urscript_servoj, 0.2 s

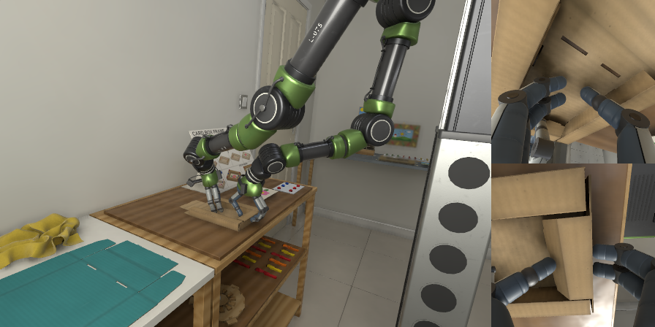R joints -43 1 78 -34 -50 -124, 425 33 804, 2 0 -100, -100 -3 -2, 38, tips 0 -27 129, 12 27 131, -12 28 131. L joints -11 25 44 46 -61 118, 547 36 814, -27 -14 -95, 52 -86 -2, 16, tips 0 17 145, 12 -16 146, -12 -16 146. Torso joints 764. Base. Camera -34 796 1195, 52 -83 -22, -84 -54 6
servoj([-0.7477, 0.0128, 1.3541, -0.5950, -0.8771, -2.1563]) # right
rq_move(179) # right
set_thumb([0.000, -0.027, 0.129]) # right
set_index([0.012, 0.027, 0.131]) # right
set_middle([-0.012, 0.028, 0.131]) # right
servoj([-0.1857, 0.4380, 0.7755, 0.7954, -1.0587, 2.0622]) # left
rq_move(222) # left
set_thumb([0.000, 0.017, 0.145]) # left
set_index([0.012, -0.016, 0.146]) # left
set_middle([-0.012, -0.016, 0.146]) # left
set_torso([0.764])
set_base([0.000, 0.000, 0.0000])

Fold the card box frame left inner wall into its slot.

servoj([-0.7138, 0.0530, 1.3190, -0.4659, -0.9244, -2.2618]) # right
rq_move(190) # right
set_thumb([0.000, -0.024, 0.128]) # right
set_index([0.012, 0.025, 0.130]) # right
set_middle([-0.012, 0.025, 0.130]) # right
servoj([-0.1787, 0.4539, 0.7108, 0.8277, -1.0373, 2.0084]) # left
rq_move(210) # left
set_index([0.012, -0.027, 0.151]) # left
set_middle([-0.012, -0.015, 0.146]) # left
set_torso([0.763])
